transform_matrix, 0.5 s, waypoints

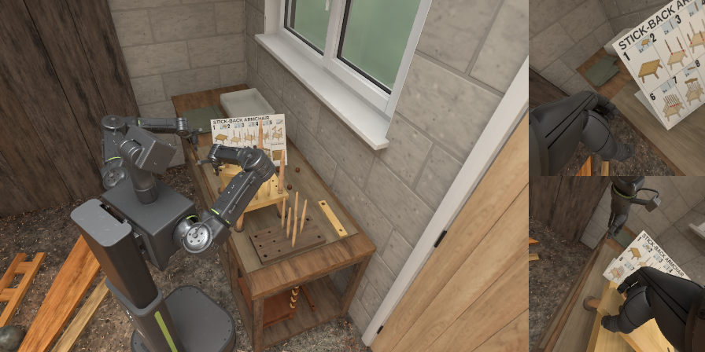R 482 136 241, 0 0 -100, 70 71 0, 23, tips 12 14 104, 13 62 105, 5 37 52, -9 36 47, -18 35 42. L 575 374 217, 6 -20 -98, -71 -70 10, 52, tips 13 -7 104, 17 -72 105, 3 -72 105, -10 -72 102, -23 -74 92. Base. Camera -284 -703 1243, 59 43 -68, 60 -80 2
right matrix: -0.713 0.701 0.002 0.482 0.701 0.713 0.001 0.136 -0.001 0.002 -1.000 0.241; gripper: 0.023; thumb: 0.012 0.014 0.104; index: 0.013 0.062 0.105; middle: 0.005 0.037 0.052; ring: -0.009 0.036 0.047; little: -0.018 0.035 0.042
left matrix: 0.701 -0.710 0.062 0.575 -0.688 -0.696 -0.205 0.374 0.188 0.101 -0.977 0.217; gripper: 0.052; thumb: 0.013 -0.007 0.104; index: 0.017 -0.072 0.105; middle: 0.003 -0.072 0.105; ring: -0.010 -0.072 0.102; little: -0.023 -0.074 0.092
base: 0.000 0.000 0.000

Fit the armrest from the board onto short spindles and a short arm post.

right matrix: -0.708 0.707 -0.001 0.474 0.707 0.708 -0.003 0.143 -0.002 -0.003 -1.000 0.201; gripper: 0.008; thumb: 0.013 0.024 0.103; index: 0.014 0.053 0.103; middle: 0.005 0.038 0.053; ring: -0.009 0.036 0.046
left matrix: 0.701 -0.711 0.061 0.575 -0.688 -0.697 -0.202 0.374 0.187 0.100 -0.977 0.217
base: 0.000 0.000 0.001
